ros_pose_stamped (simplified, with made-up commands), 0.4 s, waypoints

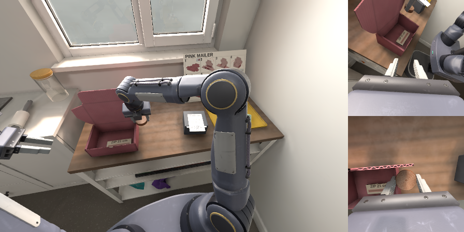R 506 -4 871, 25 -4 -97, -15 -99 0, 54. L 435 347 918, 0 -74 -67, -94 -23 25, 42. Base. Head -18 47. Camera 49 -23 1356, 65 -21 -73, -31 -95 0
right_pose: {position: {x: 0.5065, y: -0.0037, z: 0.8706}, orientation: {x: 0.989, y: -0.075, z: 0.126, w: 0.012}}
right_gripper: {position: 0.0543}
left_pose: {position: {x: 0.4351, y: 0.3470, z: 0.9184}, orientation: {x: 0.750, y: -0.523, z: 0.233, w: 0.332}}
left_gripper: {position: 0.0423}
base: {forward: 0.0000, left: 0.0000, turn_left: 0.000}
head: {pan: -0.314, tilt: 0.819}

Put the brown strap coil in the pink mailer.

right_pose: {position: {x: 0.5302, y: 0.1444, z: 0.8621}, orientation: {x: 0.989, y: -0.080, z: 0.127, w: 0.009}}
right_gripper: {position: 0.0508}
left_pose: {position: {x: 0.4350, y: 0.3472, z: 0.9184}, orientation: {x: 0.749, y: -0.523, z: 0.233, w: 0.332}}
head: {pan: -0.311, tilt: 0.819}
